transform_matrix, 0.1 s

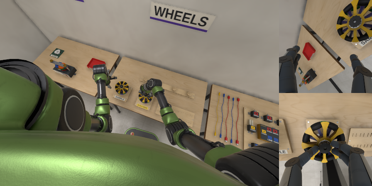R 471 66 133, 0 -8 -100, 1 -100 8, 32, tips 0 -27 145, 12 22 146, -12 23 146. L 489 405 217, 51 23 -83, -75 -34 -56, 126, tips 0 75 145, 12 -74 147, -12 -74 147. Base. Camera 90 18 1034, 39 11 -91, 27 -96 0
right matrix: 1.000 0.009 0.004 0.471 0.010 -0.997 -0.081 0.066 0.003 0.081 -0.997 0.133; gripper: 0.032; thumb: 0.000 -0.027 0.145; index: 0.012 0.022 0.146; middle: -0.012 0.023 0.146
left matrix: 0.411 -0.754 0.512 0.489 -0.911 -0.341 0.231 0.405 0.000 -0.561 -0.828 0.217; gripper: 0.126; thumb: 0.000 0.075 0.145; index: 0.012 -0.074 0.147; middle: -0.012 -0.074 0.147
base: 0.000 0.000 0.000

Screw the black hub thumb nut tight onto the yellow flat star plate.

right matrix: 0.818 0.573 0.043 0.472 0.575 -0.816 -0.057 0.068 0.002 0.072 -0.997 0.133; gripper: 0.033; thumb: 0.000 -0.026 0.145; index: 0.012 0.023 0.146; middle: -0.012 0.026 0.146
left matrix: 0.411 -0.754 0.512 0.489 -0.911 -0.341 0.231 0.405 0.001 -0.561 -0.828 0.217
